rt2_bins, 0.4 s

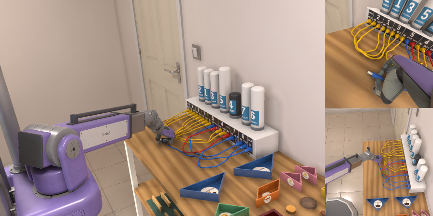R 585 395 -3, -11 27 -96, 99 4 -10, 0, tips 18 36 104, 19 58 103, 7 32 76, -8 29 69, -17 30 59. Base. Camera 21 -888 767, 38 84 -38, 89 -45 -11

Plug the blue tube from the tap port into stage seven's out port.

0 129 124 152 128 128 123 255 128 124 132 127 132 131 128 128 126 128 128 125 128 128 127 128 128 128
